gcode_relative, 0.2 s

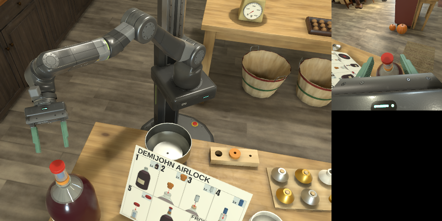R 475 -696 409, 84 -13 -53, -16 -99 0, 67. Base. Camera 1065 -638 1118, -60 31 -73, 43 90 3

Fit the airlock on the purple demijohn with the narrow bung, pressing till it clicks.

G91 G1 X-14.9 Y2.3 Z17.3
